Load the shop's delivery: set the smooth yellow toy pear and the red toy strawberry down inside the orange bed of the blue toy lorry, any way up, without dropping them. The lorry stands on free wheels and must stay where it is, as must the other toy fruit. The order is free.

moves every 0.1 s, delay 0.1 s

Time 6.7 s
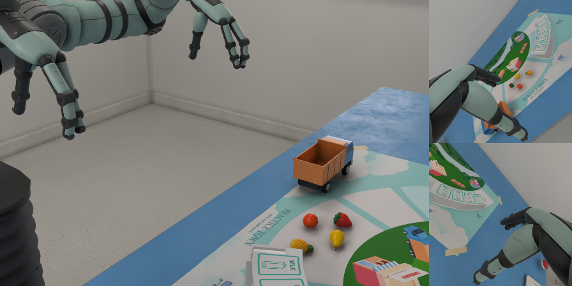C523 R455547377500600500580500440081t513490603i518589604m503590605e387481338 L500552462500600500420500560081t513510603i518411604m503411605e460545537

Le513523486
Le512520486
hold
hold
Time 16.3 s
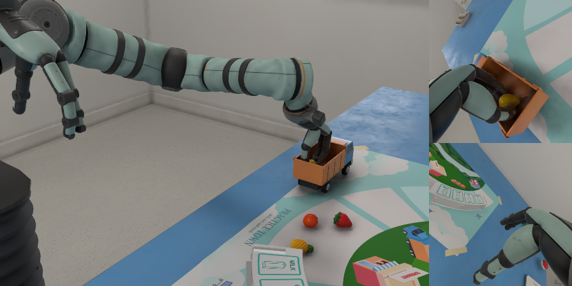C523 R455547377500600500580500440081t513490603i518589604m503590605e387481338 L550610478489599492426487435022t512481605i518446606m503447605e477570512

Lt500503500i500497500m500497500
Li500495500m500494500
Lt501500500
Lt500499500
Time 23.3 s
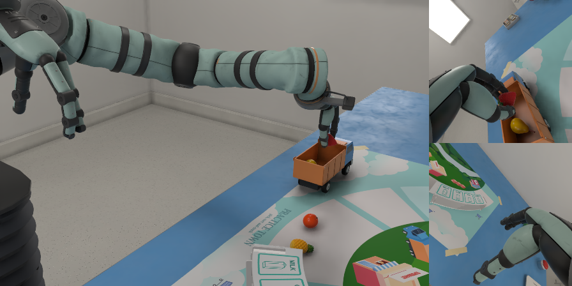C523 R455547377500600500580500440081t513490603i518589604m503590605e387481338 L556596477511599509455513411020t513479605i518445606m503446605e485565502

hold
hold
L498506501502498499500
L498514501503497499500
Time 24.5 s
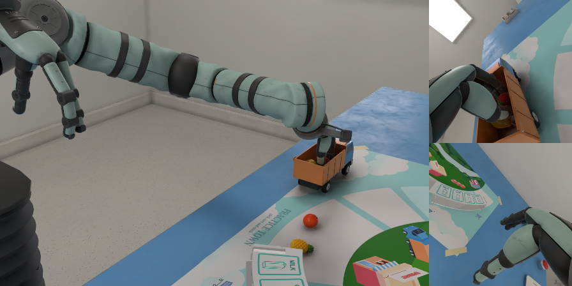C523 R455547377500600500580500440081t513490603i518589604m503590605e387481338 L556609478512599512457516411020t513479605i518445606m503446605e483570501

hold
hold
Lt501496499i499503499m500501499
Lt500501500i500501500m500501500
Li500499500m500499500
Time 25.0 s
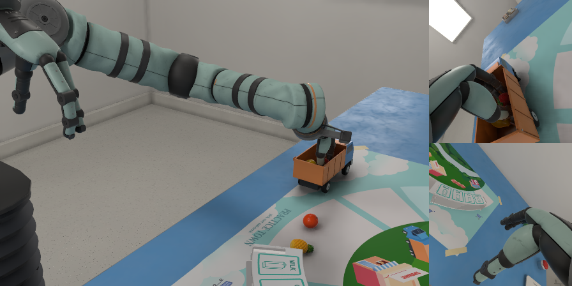C523 R455547377500600500580500440081t513490603i518589604m503590605e387481338 L556610478512599512457516411021t513479605i518445606m503446605e483570501

Lt500501500i500498500m500498500
Lt500502500i500497500m500497500
Lt500503500i500497500m500497500
Li500496500m500496500
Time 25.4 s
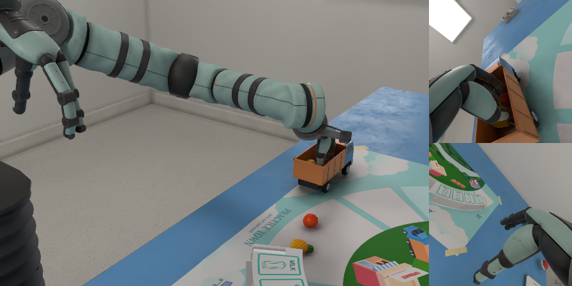C523 R455547377500600500580500440081t513490603i518589604m503590605e387481338 L556610478512599512457516411026t512481605i518442606m503443605e483570501

Lt500501500
hold
hold
L499495500
L499488500
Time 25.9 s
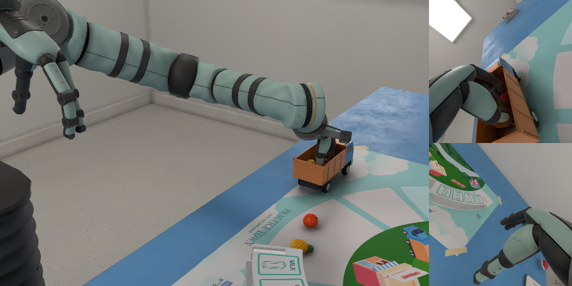C523 R455547377500600500580500440081t513490603i518589604m503590605e387481338 L556610478512599512457516411031t512483605i518439606m503440605e483570501

L498481500
L498475500t500499500
L498469499
L498462499e506486498
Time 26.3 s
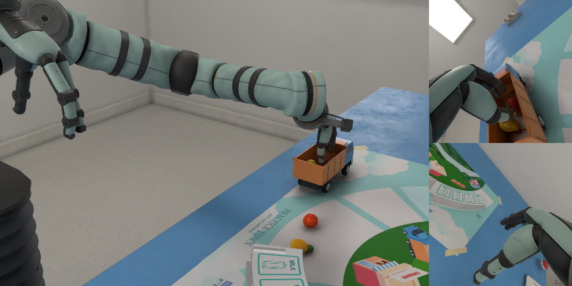C523 R455547377500600500580500440081t513490603i518589604m503590605e387481338 L556603478512599512457516411031t512483605i518439606m503440605e484568501

L499458500
L499459500
L498466500e507480499
L498475499e506477502
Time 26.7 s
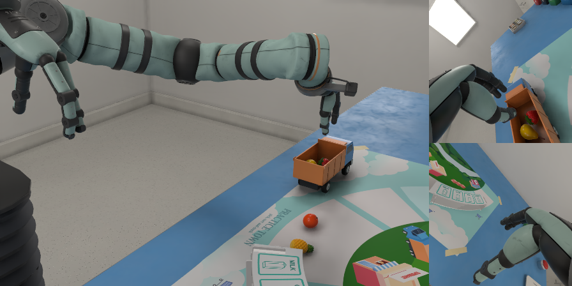C523 R455547377500600500580500440081t513490603i518589604m503590605e387481338 L556586478512599512457516411030t512482605i518439606m503440605e486562501

L498484500e504483501
L498491500
hold
hold
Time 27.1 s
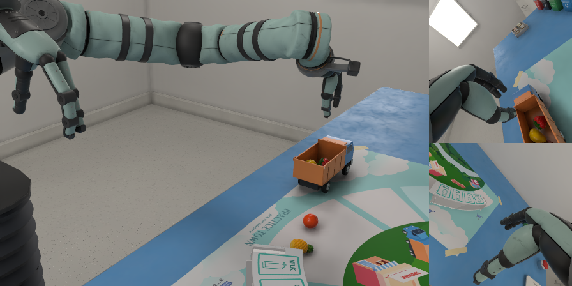C523 R455547377500600500580500440081t513490603i518589604m503590605e387481338 L556579478512599512457516411030t512482605i518439606m503440605e487554503

hold
hold
hold
hold
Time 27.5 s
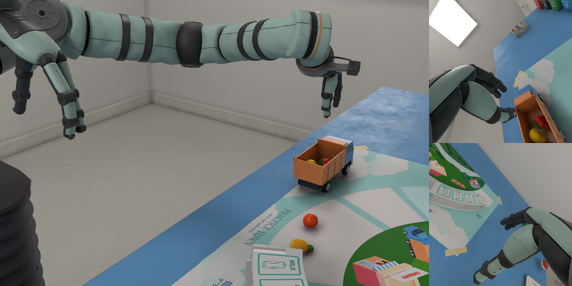C523 R455547377500600500580500440081t513490603i518589604m503590605e387481338 L556579478512599512457516411030t512482605i518439606m503440605e487554503

hold
hold
hold
hold
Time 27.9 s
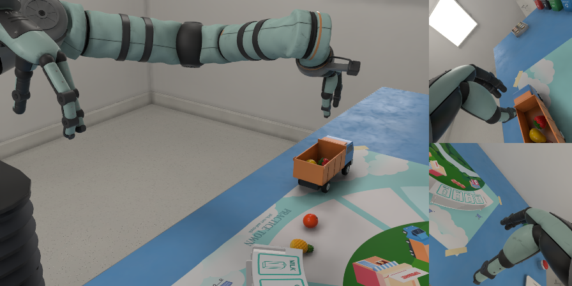C523 R455547377500600500580500440081t513490603i518589604m503590605e387481338 L556579478512599512457516411030t512482605i518439606m503440605e487554503

done
